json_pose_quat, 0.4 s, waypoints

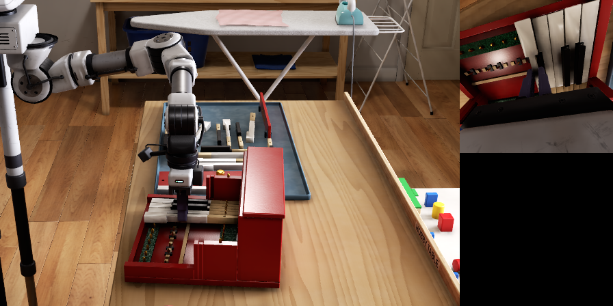R 626 -409 62, 0 0 -100, 10 100 0, 10. Base. Camera 654 -1842 843, 5 91 -40, 100 -5 1
{"arm": {"position": [0.626, -0.409, 0.062], "rotation": [0.000, -0.048, -0.999, 0.001], "gripper": 0.010}, "base": [0.000, 0.000, 0.000]}

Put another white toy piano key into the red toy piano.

{"arm": {"position": [0.626, -0.409, 0.050], "rotation": [0.003, -0.050, -0.999, 0.000], "gripper": 0.006}}
